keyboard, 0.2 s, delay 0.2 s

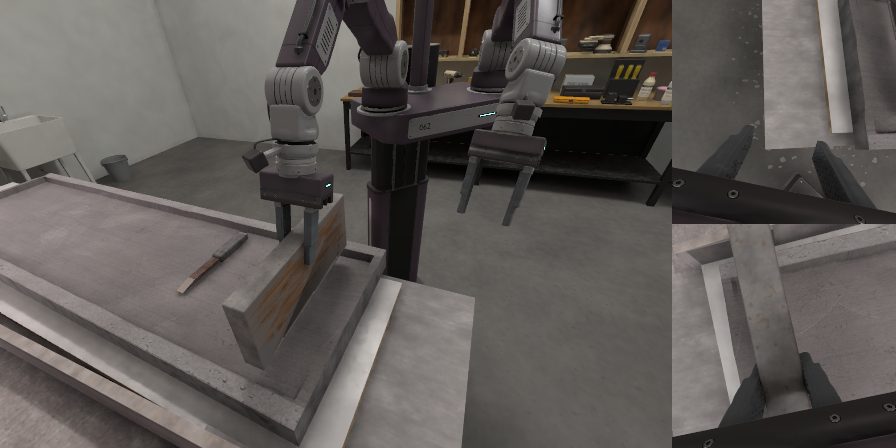R -90 333 412, -10 97 -22, -91 0 41, 38. L 259 316 482, -26 91 -33, -78 0 63, 70. Camera 540, -4 56 83, 100 7 0

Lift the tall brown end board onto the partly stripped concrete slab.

R> a33 f3 w18 x37
